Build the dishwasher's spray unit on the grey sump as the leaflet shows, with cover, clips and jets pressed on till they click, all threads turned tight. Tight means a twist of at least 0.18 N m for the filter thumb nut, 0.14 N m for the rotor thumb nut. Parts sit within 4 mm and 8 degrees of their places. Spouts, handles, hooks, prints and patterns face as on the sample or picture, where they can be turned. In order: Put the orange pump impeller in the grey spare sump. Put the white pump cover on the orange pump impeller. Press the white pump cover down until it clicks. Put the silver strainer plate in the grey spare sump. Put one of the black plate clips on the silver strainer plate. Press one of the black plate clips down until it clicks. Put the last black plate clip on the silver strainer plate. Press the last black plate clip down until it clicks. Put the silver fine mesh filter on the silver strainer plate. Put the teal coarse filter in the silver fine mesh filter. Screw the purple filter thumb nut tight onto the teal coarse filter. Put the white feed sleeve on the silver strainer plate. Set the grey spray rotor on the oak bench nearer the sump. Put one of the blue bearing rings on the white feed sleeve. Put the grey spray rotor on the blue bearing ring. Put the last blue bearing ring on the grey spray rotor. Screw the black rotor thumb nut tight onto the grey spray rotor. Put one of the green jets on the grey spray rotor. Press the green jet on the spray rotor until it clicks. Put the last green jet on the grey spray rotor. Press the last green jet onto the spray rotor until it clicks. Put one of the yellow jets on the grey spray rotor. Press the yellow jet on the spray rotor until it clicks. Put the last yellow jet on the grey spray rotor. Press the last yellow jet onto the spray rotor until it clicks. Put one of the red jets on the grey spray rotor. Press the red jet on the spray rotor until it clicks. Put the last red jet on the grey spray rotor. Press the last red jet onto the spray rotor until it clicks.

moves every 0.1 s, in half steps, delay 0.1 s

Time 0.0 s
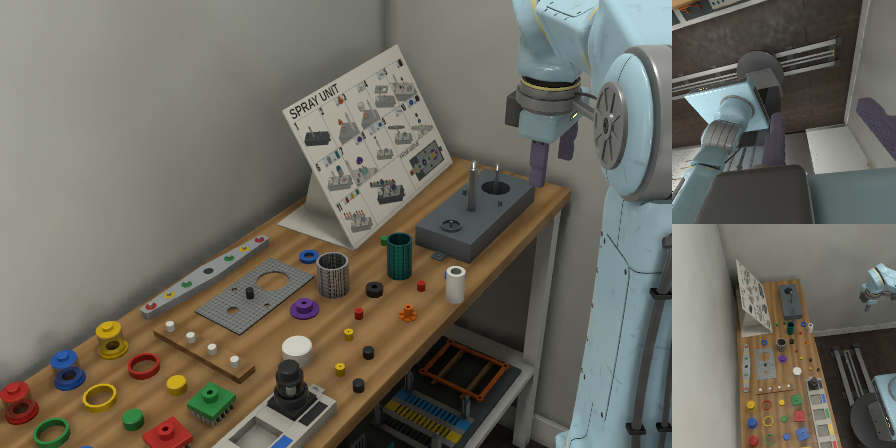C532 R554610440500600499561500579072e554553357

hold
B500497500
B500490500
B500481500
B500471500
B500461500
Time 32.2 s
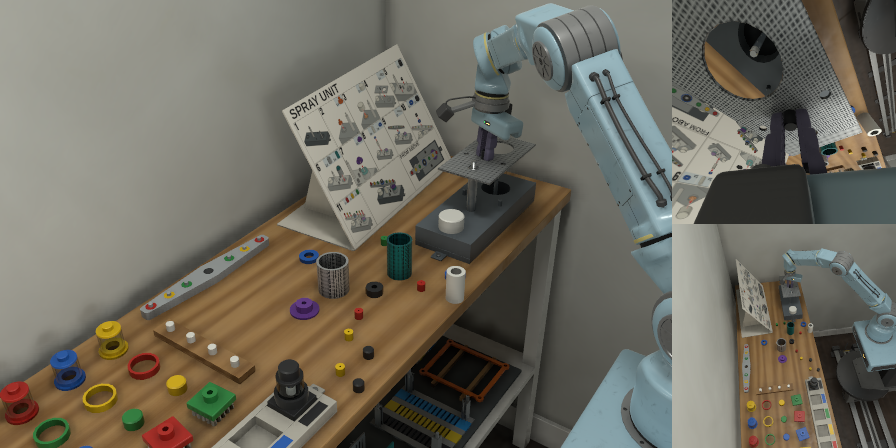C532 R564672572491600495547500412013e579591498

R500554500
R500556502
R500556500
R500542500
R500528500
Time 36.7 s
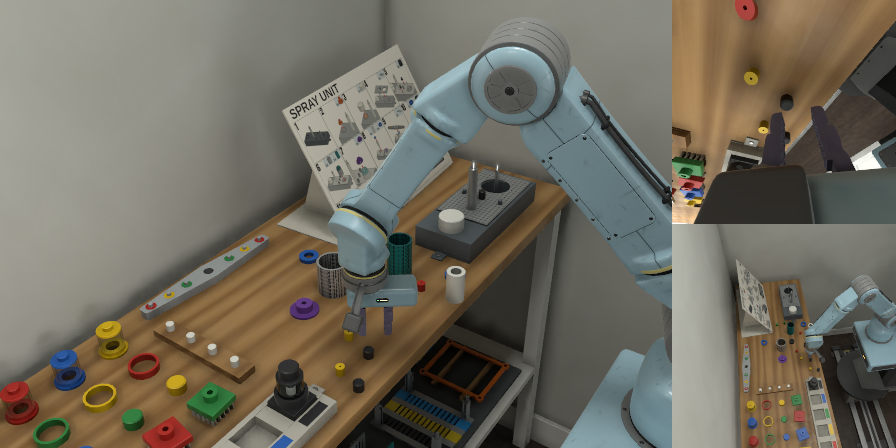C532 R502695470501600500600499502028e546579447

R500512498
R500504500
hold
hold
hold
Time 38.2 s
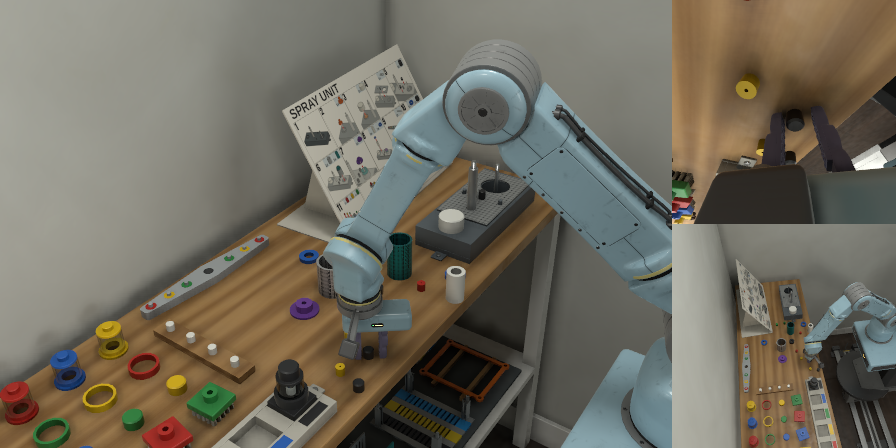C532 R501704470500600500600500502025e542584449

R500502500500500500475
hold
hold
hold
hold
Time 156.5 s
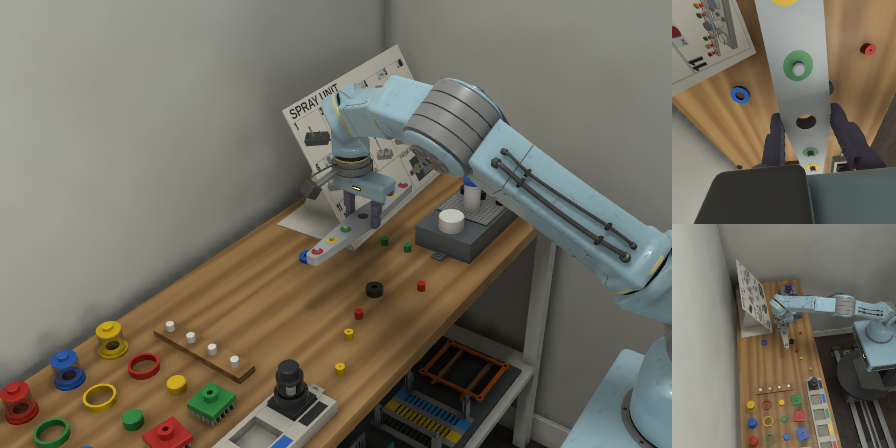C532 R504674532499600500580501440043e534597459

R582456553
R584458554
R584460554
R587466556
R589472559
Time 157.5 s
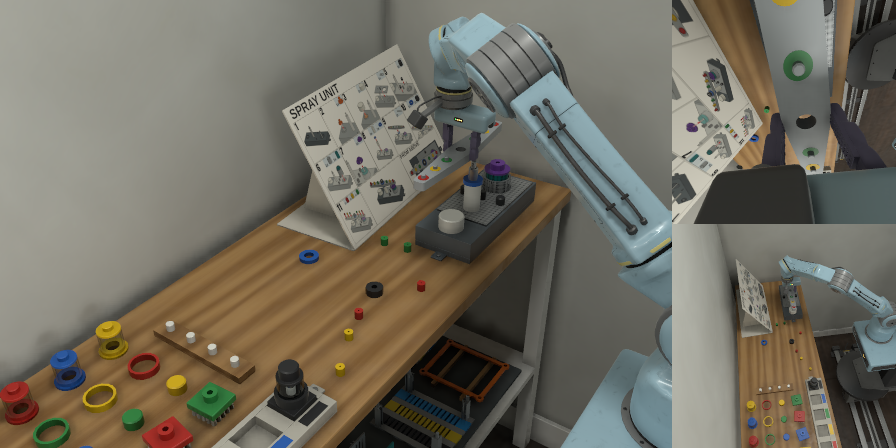C532 R550662562499600500579501439043e556591482

R527516517502500498500
R509512506
R502508502
hold
hold
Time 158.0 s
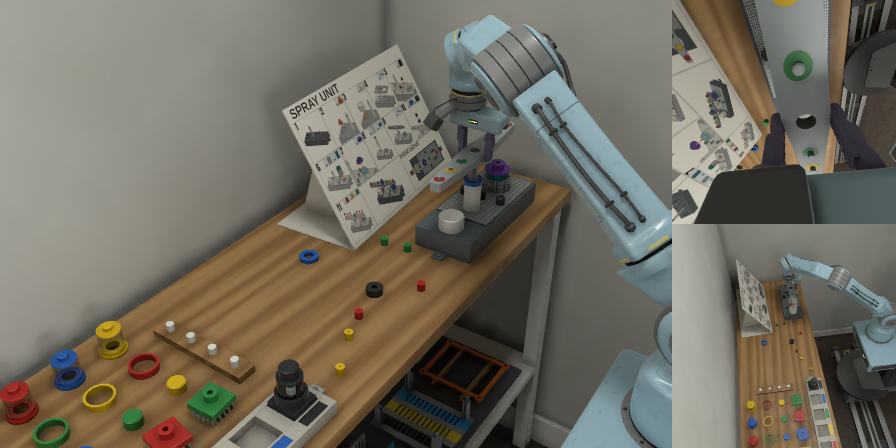C532 R554664565500600501579501439043e556592484

hold
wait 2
R500514500e491510503
R500528500
R498528500
R498520498
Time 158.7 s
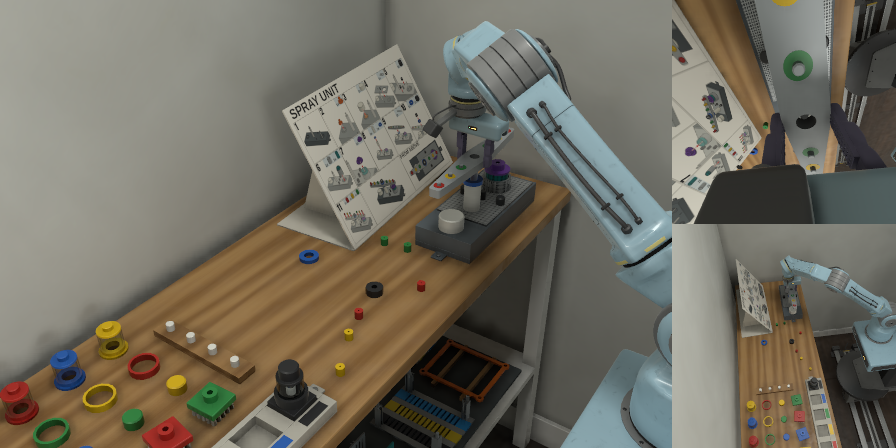C532 R554669565500600501579501439043e555594485

R500524498
R500530500
R500526500
R500518500
hold
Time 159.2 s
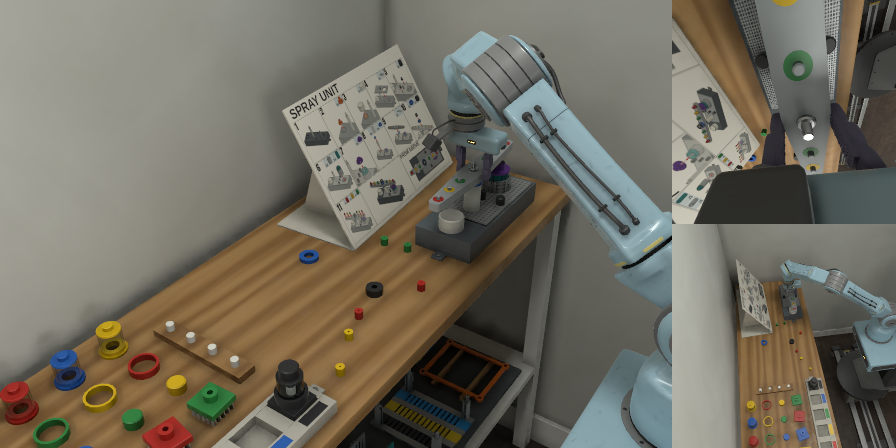C532 R554675564500600501579501439043e554596486

hold
hold
R500502500500500500510
R500502500500500500507
hold
hold
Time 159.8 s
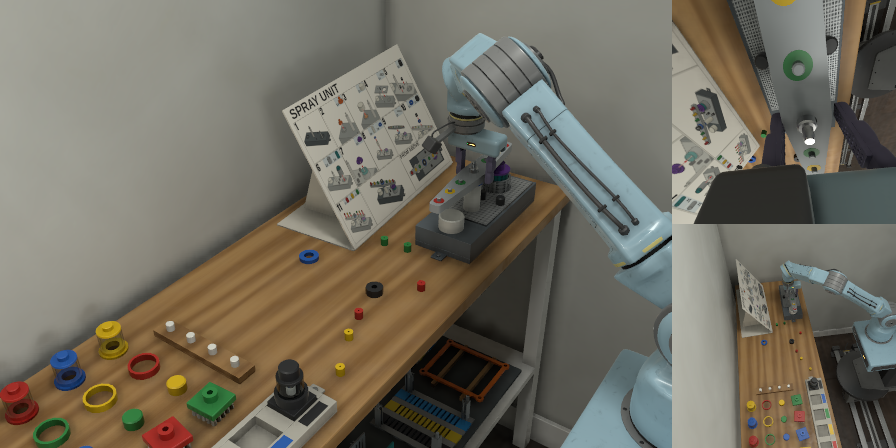C532 R554676564500600501579501439050e554597486

R500496500
R498486502
R497476504
R498468502
R491462494
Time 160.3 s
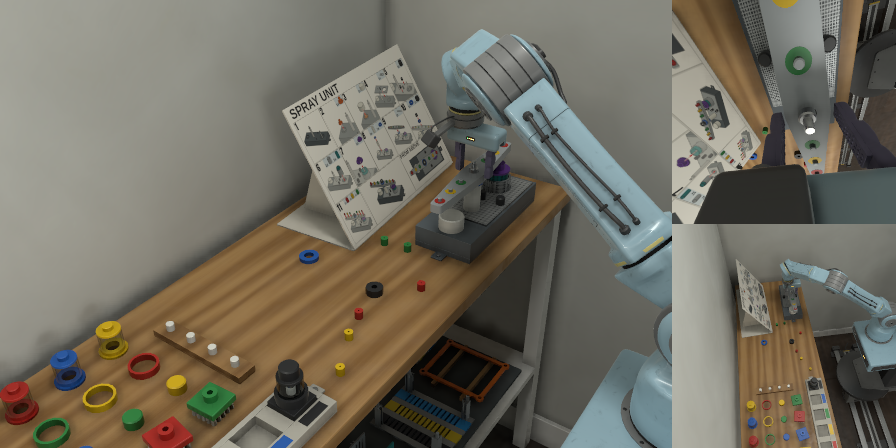C532 R553671565500600501579501439050e554595486

R474458485500496500500
R450470475500490500500
R425492462500484500500
R409506451500482500500
R406510449498482500500e460506460
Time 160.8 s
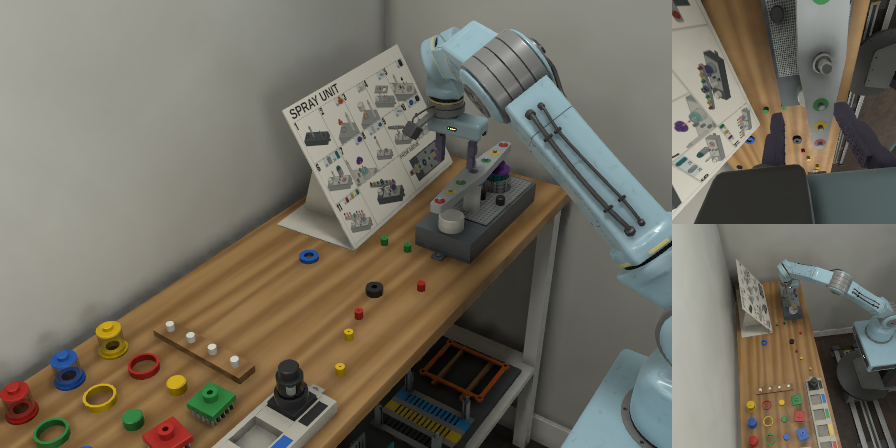C532 R538666557500600501585501448050e550592478

R405510451498480500500
R404514455500478500500
R404516458500478500500
R403520462500480500500
R404528469500480500500
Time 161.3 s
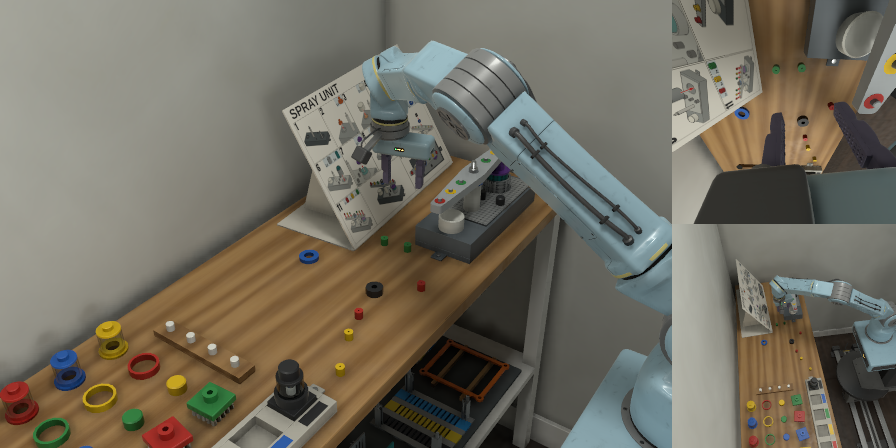C532 R512670545500600500594500465050e540596470

R403532475500480500500
R402540482500482500500
R404546491500482500500
R409550496500480500500
R413554501500480500500
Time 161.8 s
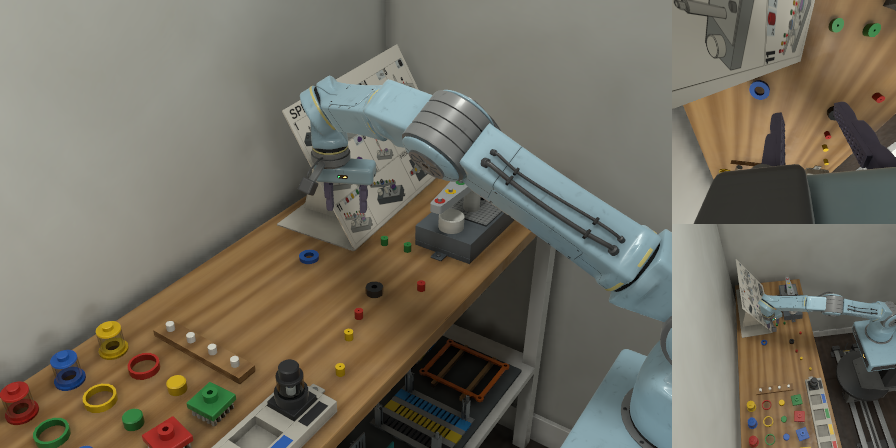C532 R486681540500600500598500482050e531613473

R422562502500484500500
R443572502500488502500
R465572502
R483556503
R495532503
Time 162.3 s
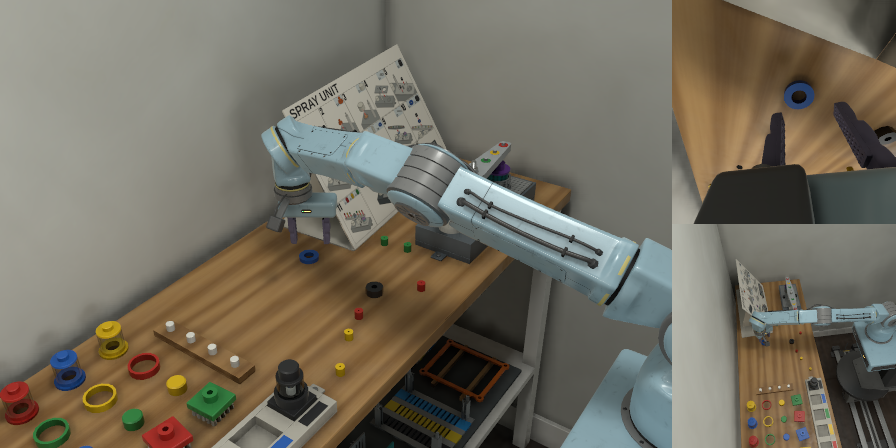C532 R473698540500600500600500491050e528634480

R500514502
hold
R500502500
hold
hold
R502510498
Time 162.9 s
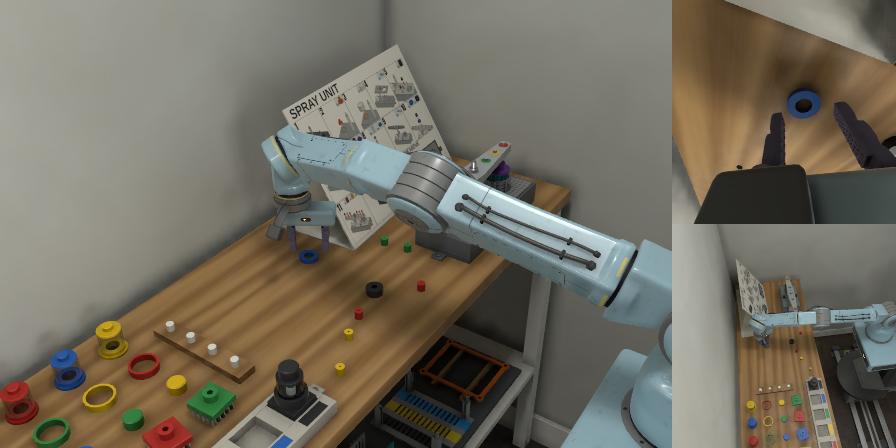C532 R473700540500600500600500491050e527635481

R504520499
R502522500
R500518500
R500510500
hold
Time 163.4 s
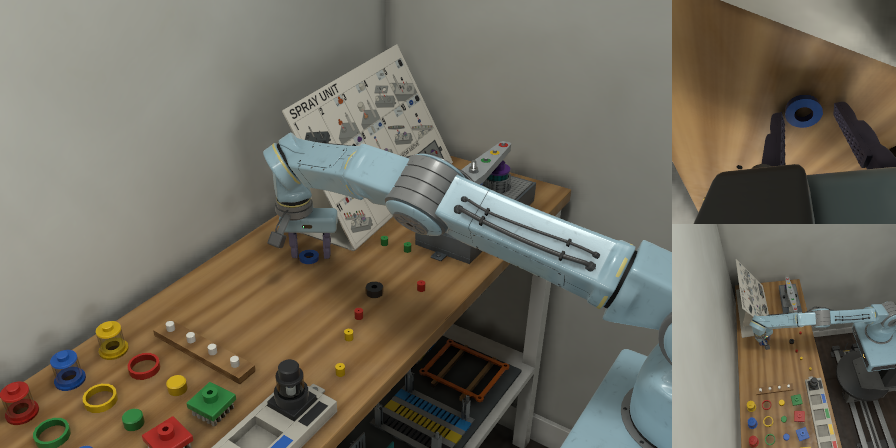C532 R473704540500600500600500491050e527636480

hold
R500500500500498500482
hold
hold
hold
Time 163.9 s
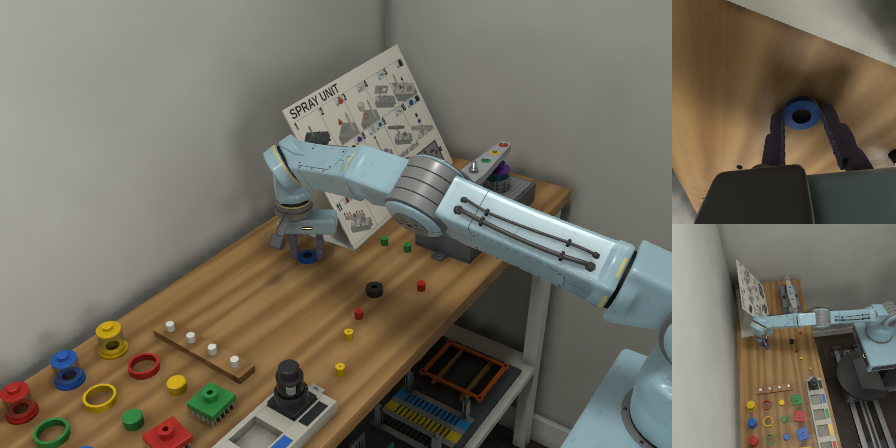C532 R473705540500600500600500492036e527636480

R500500500500500500493
hold
hold
R500478500
R502450500
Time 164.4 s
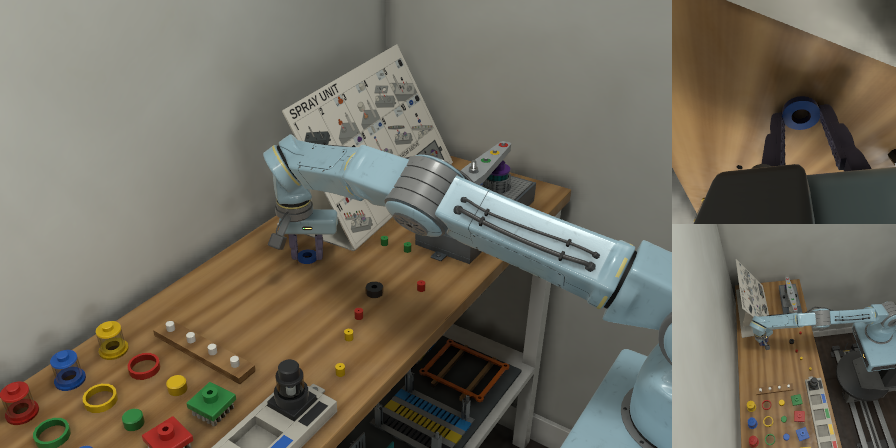C532 R473703540500600500600500492036e527636480

R502422500
R506408501
R528406505e510442488
R551418511e515428482
R574440519500498500500
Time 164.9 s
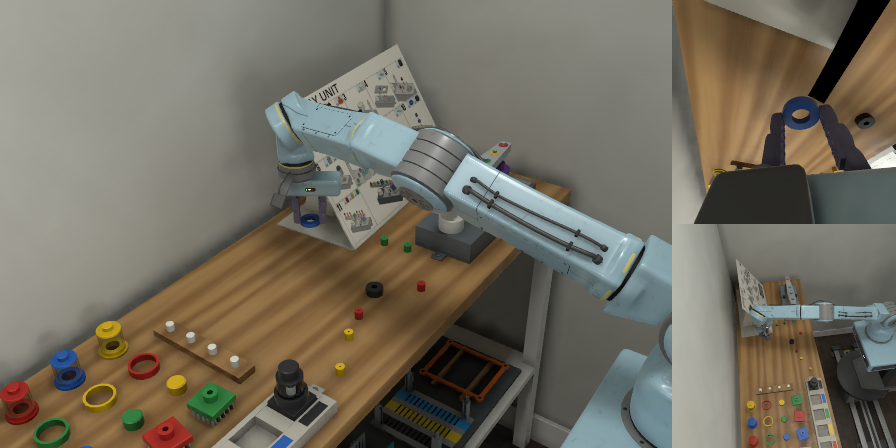C532 R479680542499600500600501492036e530621478

R591462522500496498500
R599474524500496498500
R599476524
R599476526500496500500
R599476526
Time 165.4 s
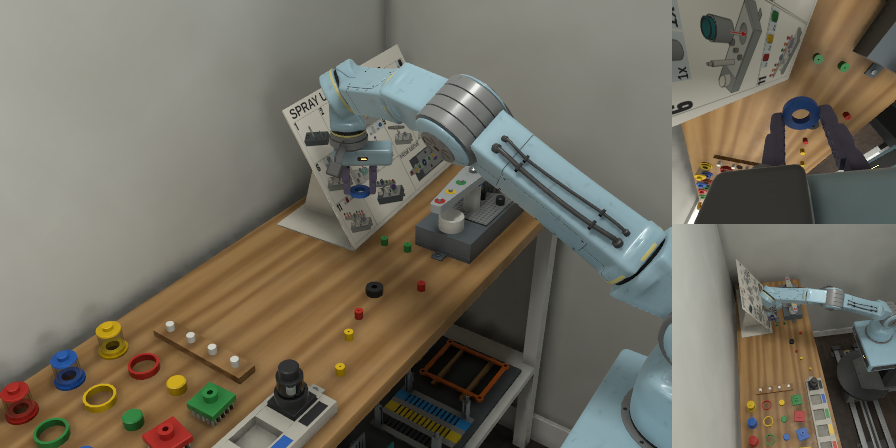C532 R504672548499600500600501496036e540602476

R599476526500496500500
R597478525500496498500
R599476526
R599476526500498500500e541470511
R597476523500496500500
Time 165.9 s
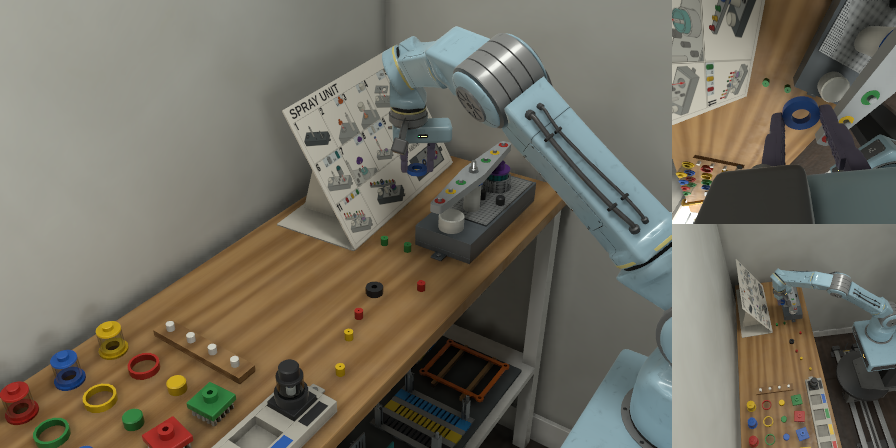C532 R531665555499600500600501499036e552591478

R595478523
R591482522500496500500
R581490523
R552506513498498498500
R521518506
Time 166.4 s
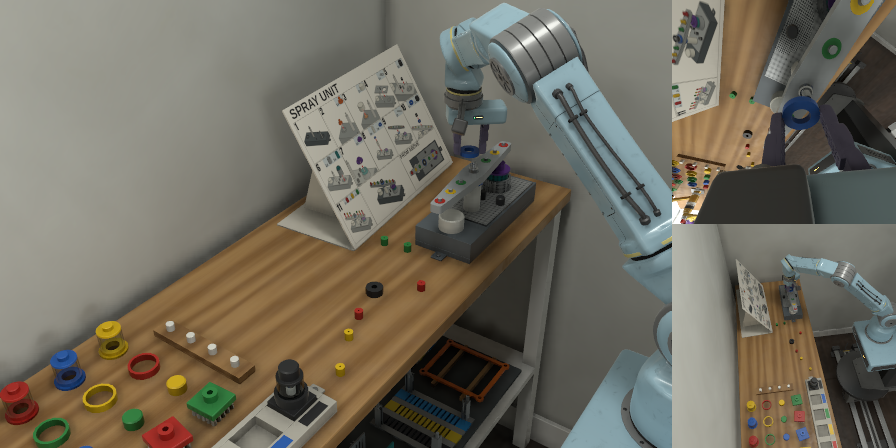C532 R553662561499600500600501502036e562586482

R504518501
R500510500
hold
hold
R500500500
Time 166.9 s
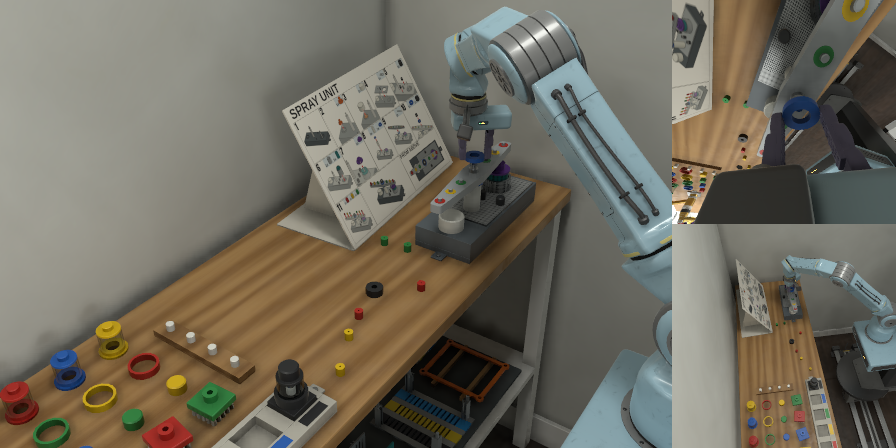C532 R554665561500600500600500502036e562587483

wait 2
R500514500
R500526500
R500526502
R500520500
R500516500
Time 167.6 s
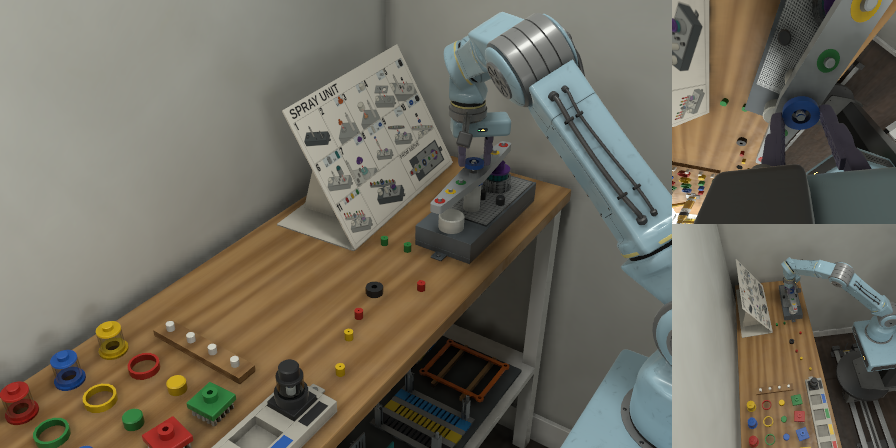C532 R554669561500600500600500502036e561589484

R498514500
hold
hold
R500502500502500500506
hold
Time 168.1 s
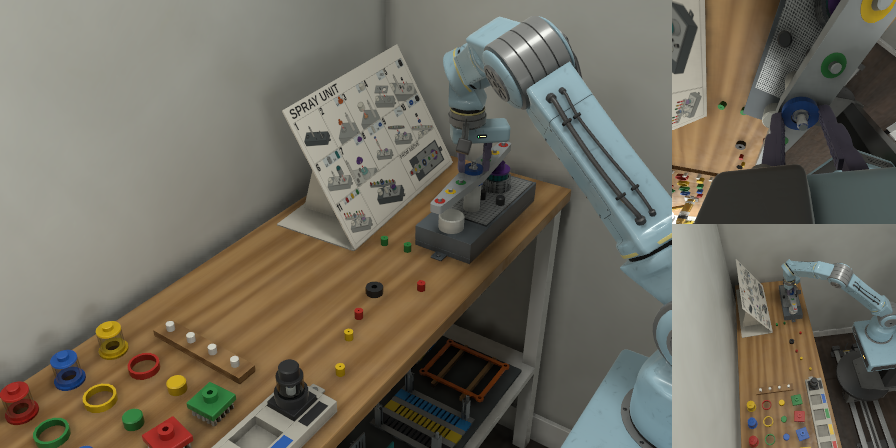C532 R554672561500600500600500502034e560589485

hold
hold
R500502500500500502510
hold
R502498500500500500500
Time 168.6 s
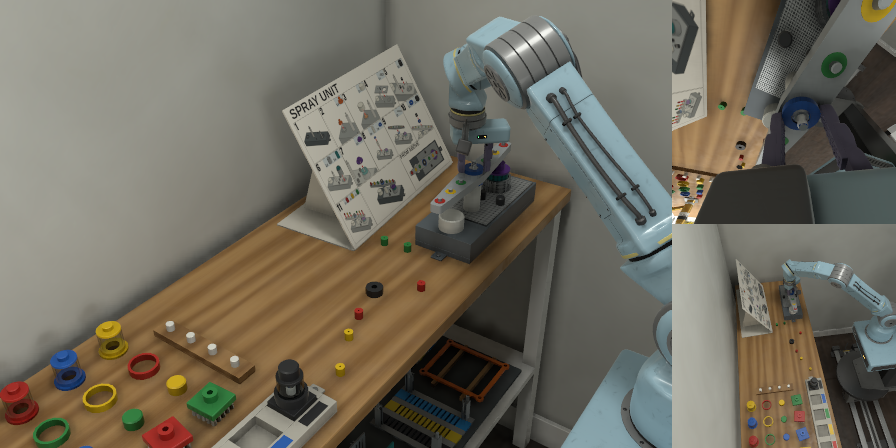C532 R554672561499600500600501502045e560589485

R500498500
R498494500
R496484499
R492466497
R490452490500498500500
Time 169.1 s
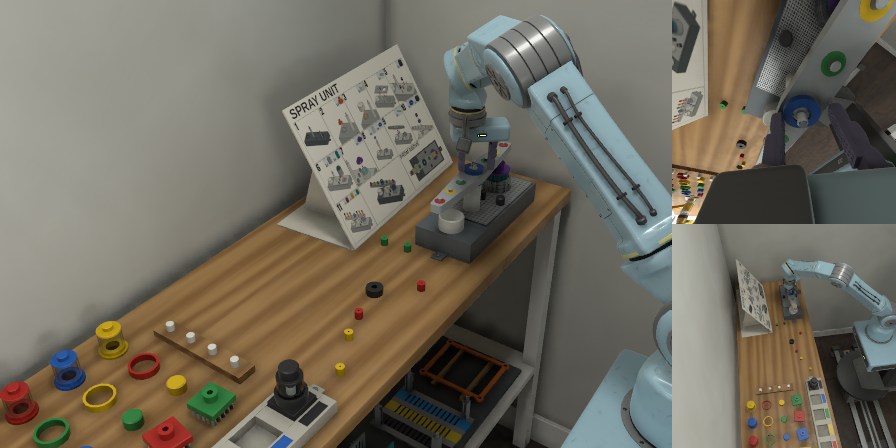C532 R553669561500600500600500502045e561588483

R480456476500488500500
R463476457500476500500
R449496442498468500497e485478457
R444506437500466500500
R445512435500464500500
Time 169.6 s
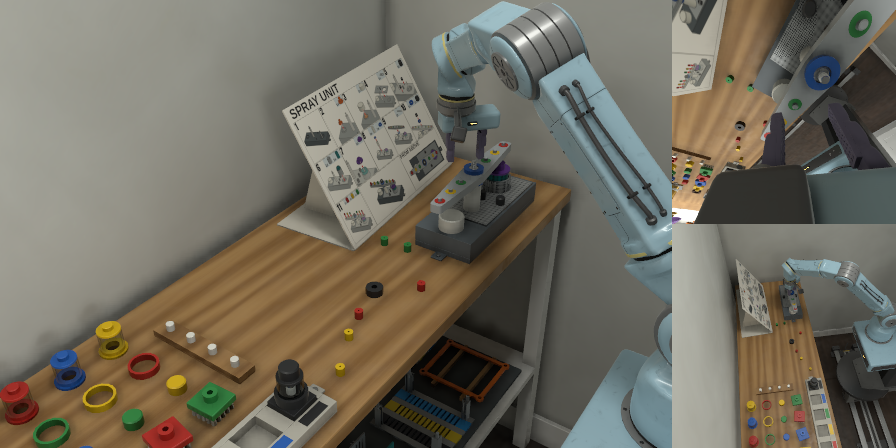C532 R544662551500600500598500521043e559581473

R445512435500464500500
R444512437500466500500
R446512440500466500500
R449516442500464500500
R455520447500466498500
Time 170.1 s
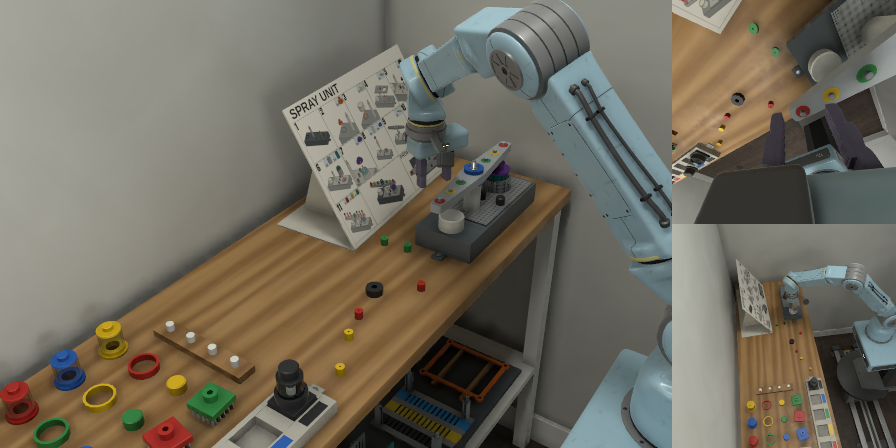C532 R529666533499600500586500552042e557578464

R453524447500466500500
R446534440500466500500
R446542440500466500500
R449552442500466500500e469516482
R456558450500466500500
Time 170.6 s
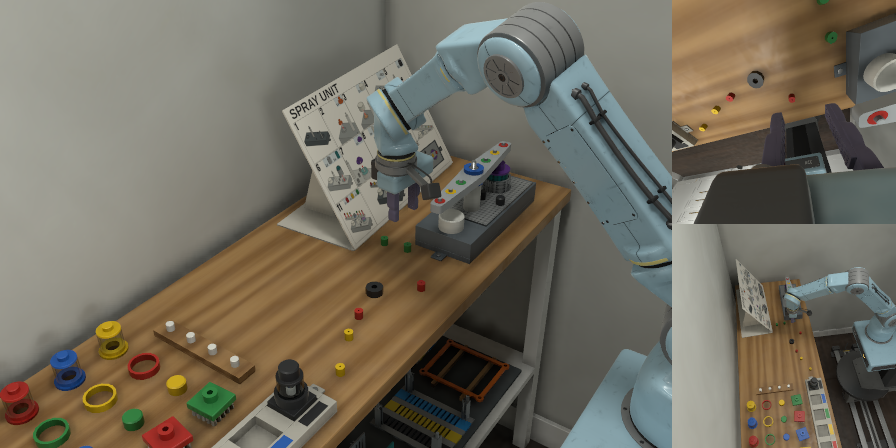C532 R515675517500600500564500577042e552579458

R461562456500466498500
R468568466500472500500
R478574476500482500500
R488566486
R495548493500498500500
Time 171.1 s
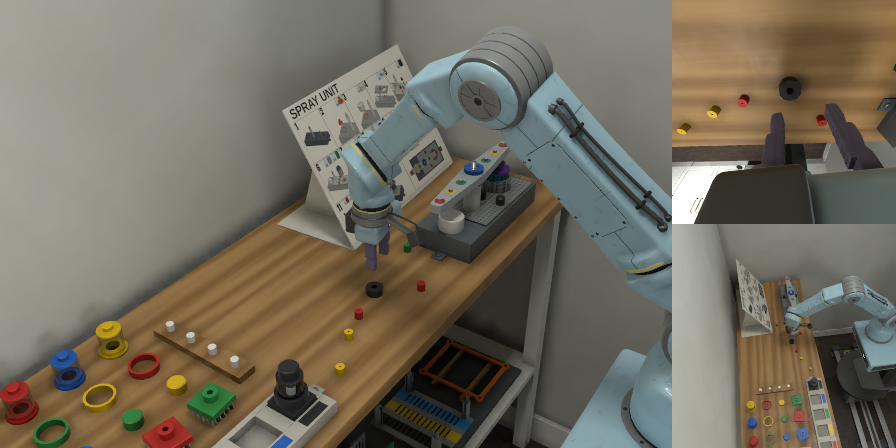C532 R507693508500600500544500590042e543587460

R498526498
R500512500
R500504502
hold
hold
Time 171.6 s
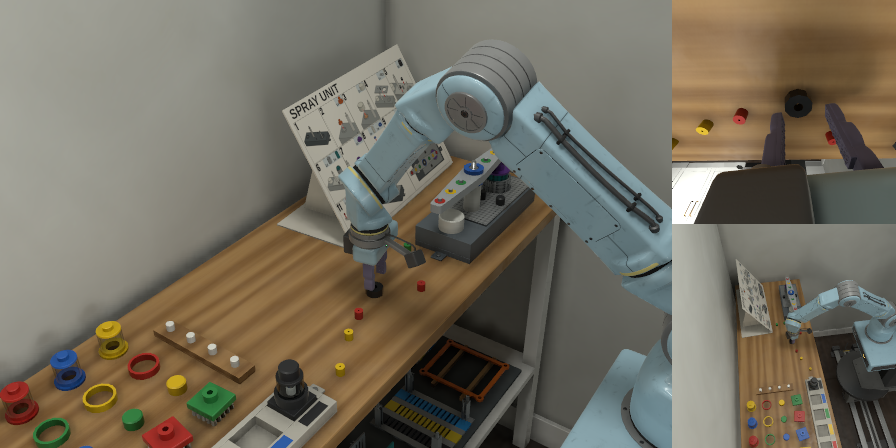C532 R506698507500600500544500590042e542589461

hold
R500512500
R500522500
R500526500
R500522500
hold
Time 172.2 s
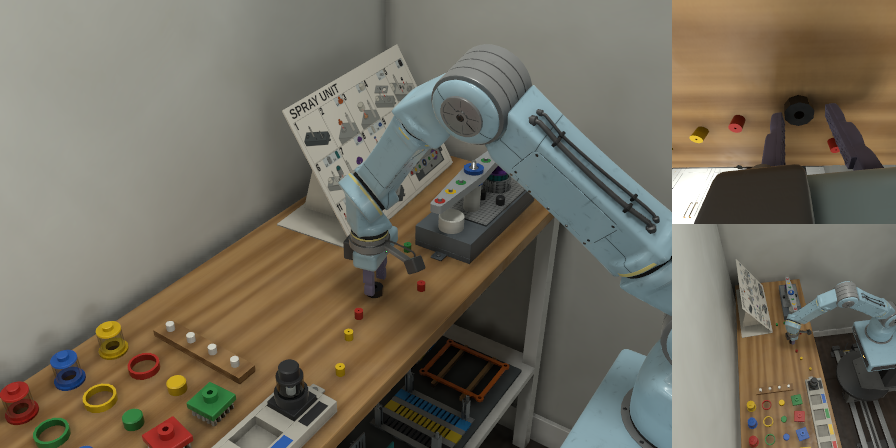C532 R506703507500600500544500590042e540592462

R500504500
hold
R500500500500500500460
R500500500500500500460
R500500500500500500460
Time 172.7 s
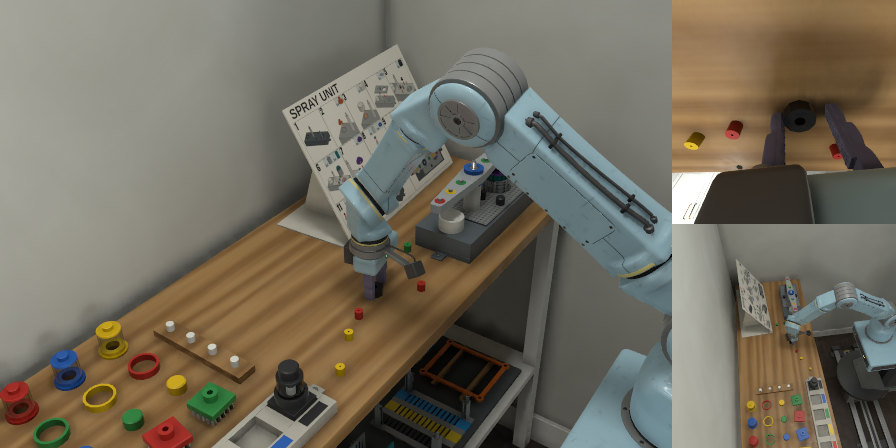C532 R506704507500600500544500590039e540592463

hold
hold
hold
hold
hold
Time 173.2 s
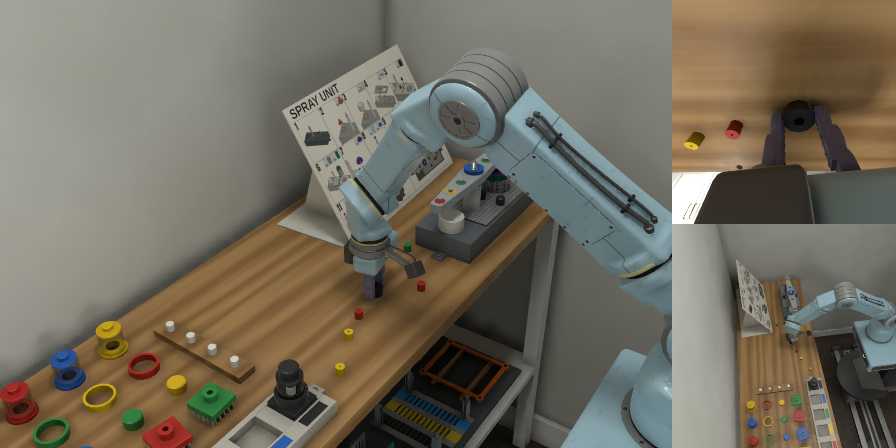C532 R506704507500600500544500590030e540592463

R500476500
R502448500
R511422508500492500500
R521410520500482500500
R536410535500462500500
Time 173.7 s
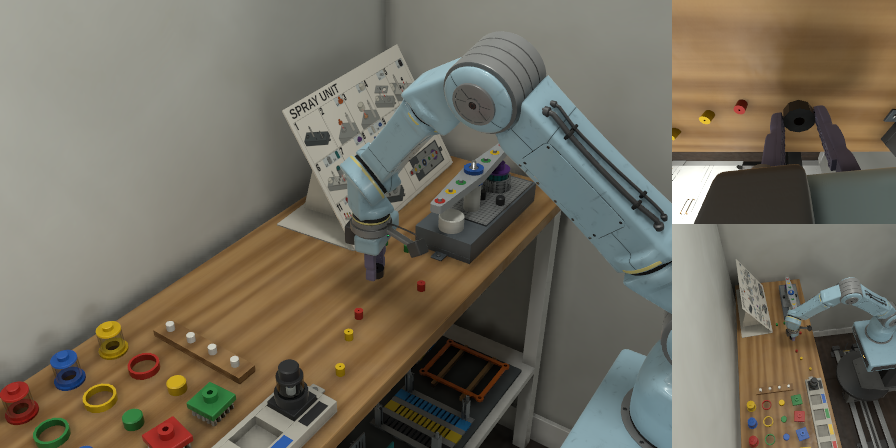C532 R509689510500600500538500593030e547583460

R549420545500444500500
R557434555500438500500e561468525
R564442560500438500500
R566454561500440498500
R566464563500442498500
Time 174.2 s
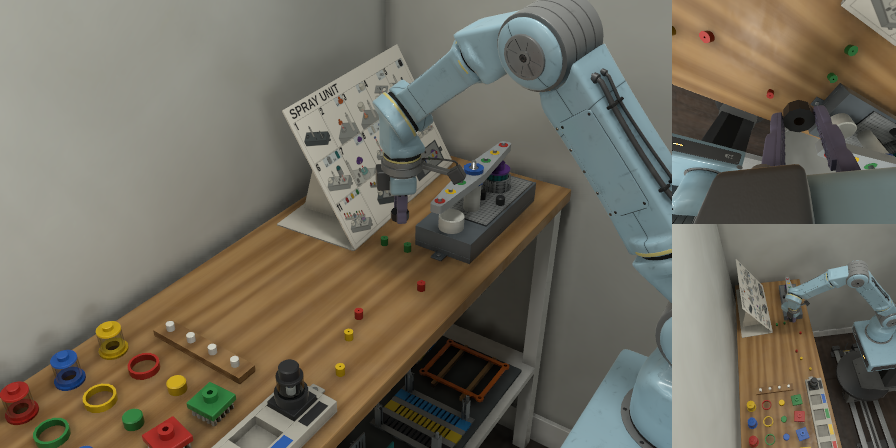C532 R524671524500600500483500599030e564575467

R564474562498440500500
R566478563498436500500
R570482565500434500500
R573486570500434500500
R577488571500436500500
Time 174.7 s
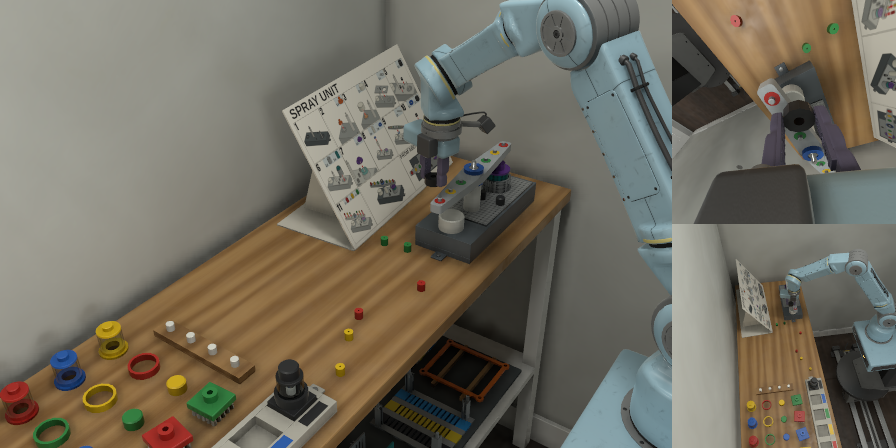C532 R543665542500600499430500572030e578575479

R576488573500436500500
R573488570500438498500
R566492565500442498500
R545502543500460500500
R525510521500480500500
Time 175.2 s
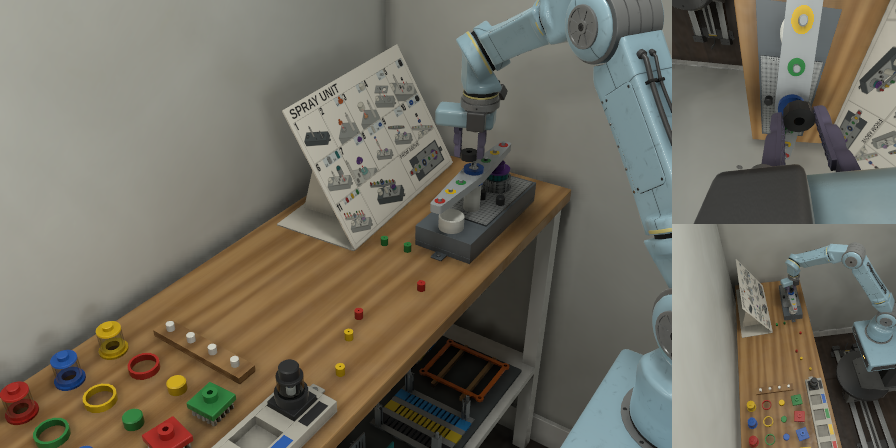C532 R561663559500600499404500528030e589578489

R507510507
R500506502
R500504500500500500500
hold
R500500500
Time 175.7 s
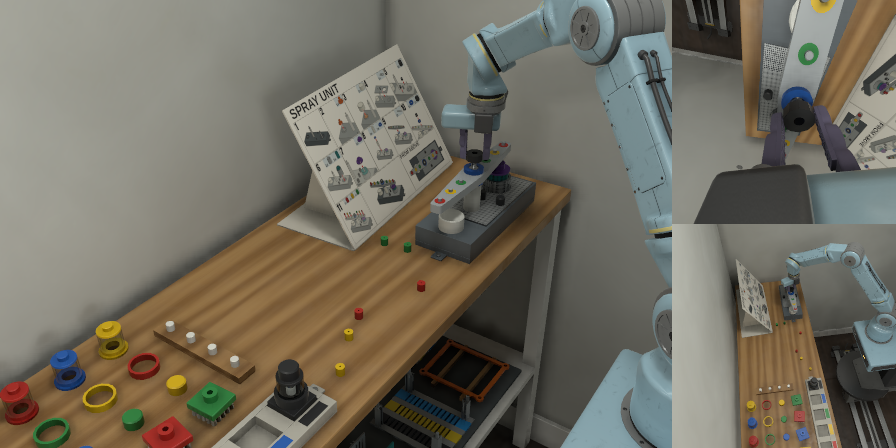C532 R562664560500600499403500525030e590579490

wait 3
R500504502
R499510504500500502500
R500514502
R500512500
R500506500
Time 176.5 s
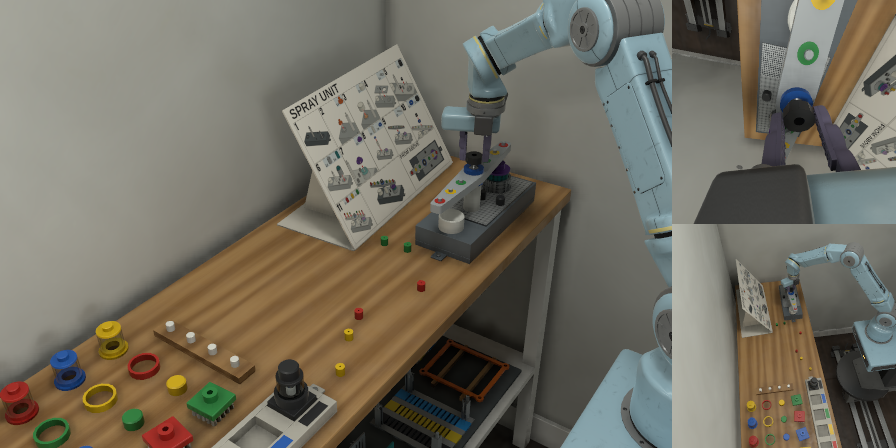C532 R562666561499600499403500525030e590580492

hold
hold
R498500498500520500500
R497500495500544500500e481496491
R495500493500566500500
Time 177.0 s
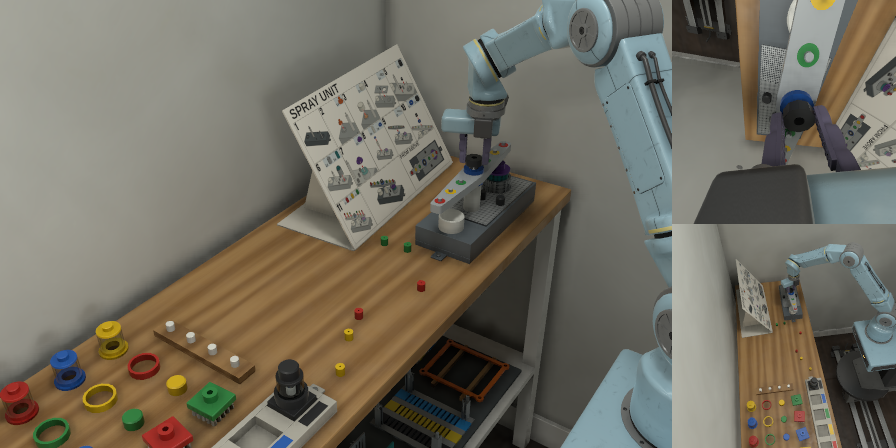C532 R562667560499600499406500535030e588580491

R493500493502582500500
R491500492502596502500
R487500494502606502500
R487500496502612502500
R484500497502612502500e456506482
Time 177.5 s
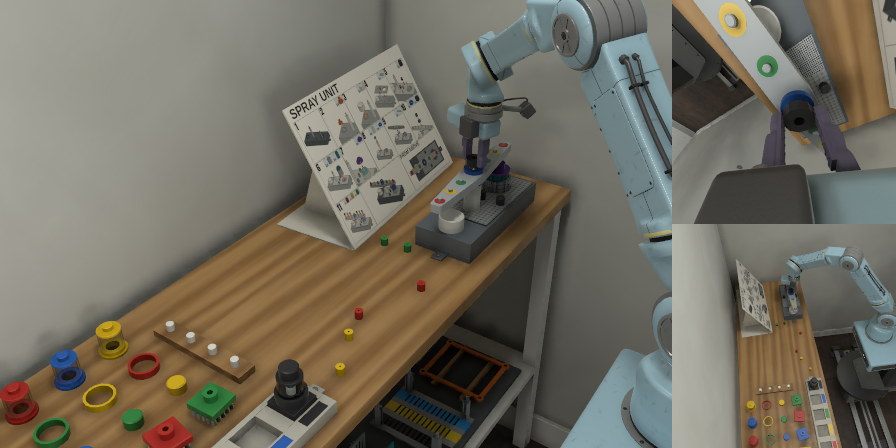C532 R560667558499600500465500594030e580579487

R486500501502614502500e452510483
R485500505502610500500
R486500508502612500500
R488500510502614500500
R490498512502614500500
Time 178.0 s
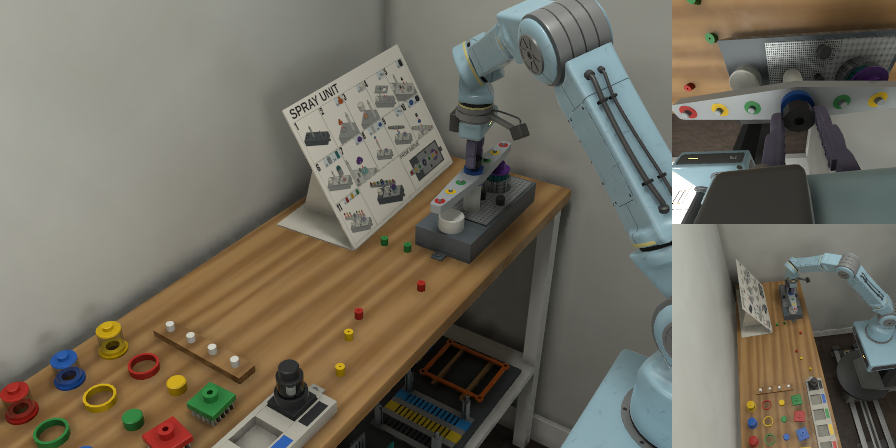C532 R556667558499600500564500577030e568583484

R493498515502612500500
R497498516502612500500e456530498
R499498516502610500500e455532500
R503498517502610500500e459534501
R505498515502612500500
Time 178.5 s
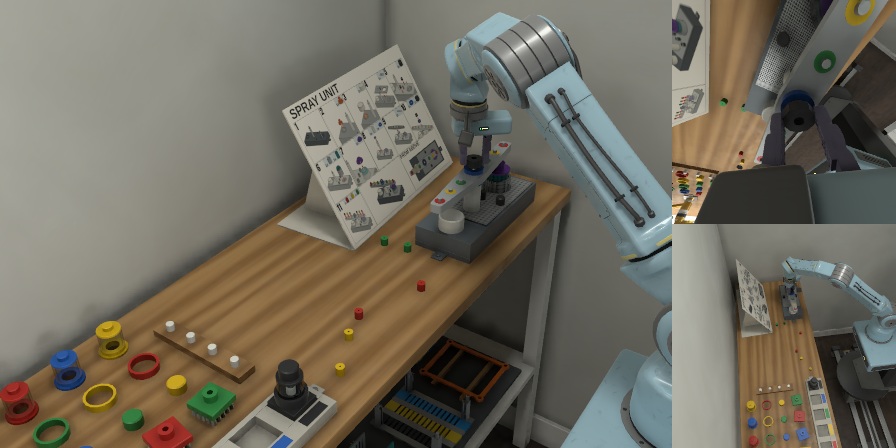C532 R554668562501600501598499482030e556591483

R508498514502612500500
R510496512502612502500
R512496510500610502500
R513496506500612502500e468540507
R514496502502612500500
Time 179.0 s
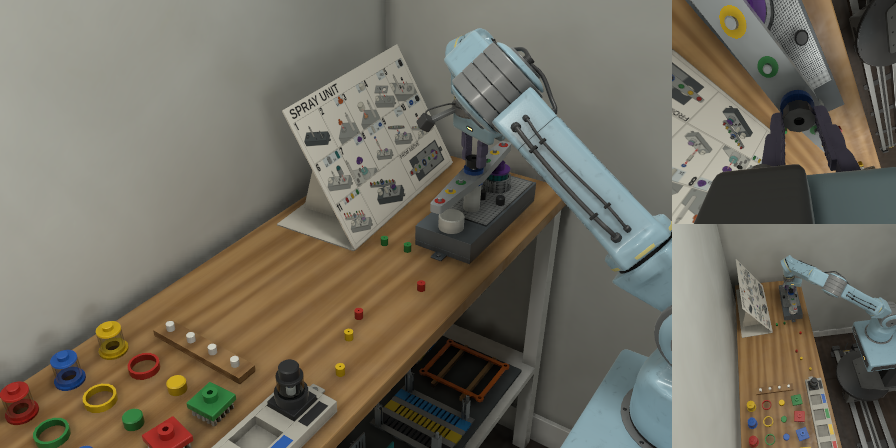C532 R557668565501600499533499406030e548601485

R514496500502614500500
R513496496500614502500
R511496494500612502500
R510496492502612502500e472542499
R508496489502614502500e470546499
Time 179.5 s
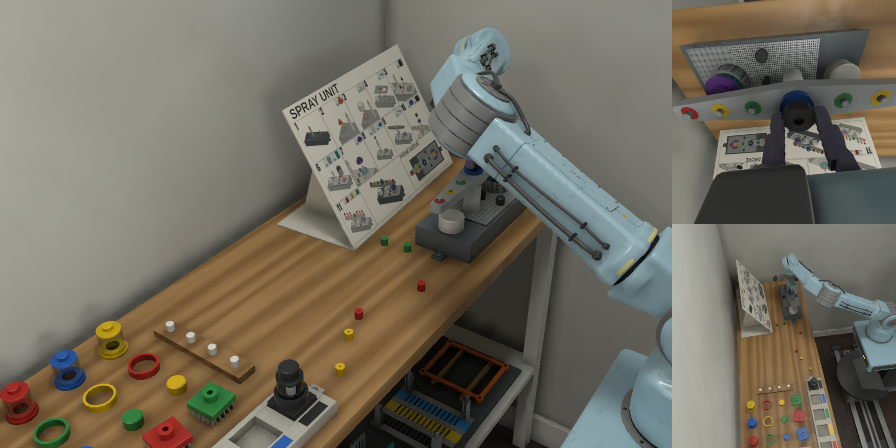C532 R561668564501600498434499425030e540612485

R504496487500612502500e472546497
R502494486500610502500e474546495
R498494487500602502500
R496494487502590502500
R494494491502574502500
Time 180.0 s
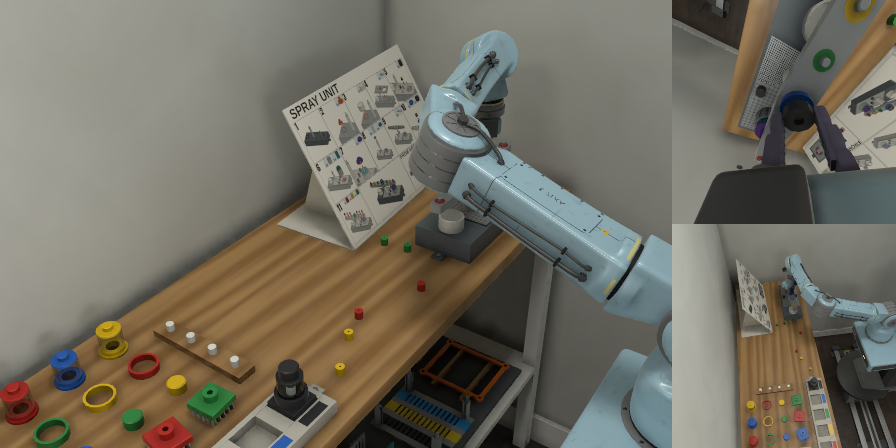C532 R562668561500600499403500523030e534625485

R493494493500554502511
R495494495500530502500
hold
hold
R498502502500494502500
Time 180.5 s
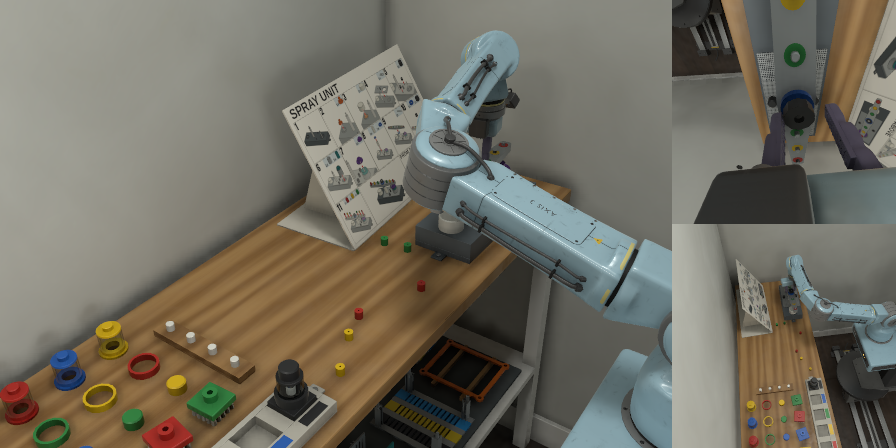C532 R562667560500600499412500548041e532628485

R502500502500476502500
R505500505500456500500
R506500509500432500500
R506502513500414500500
R503502517500398500500e524458504
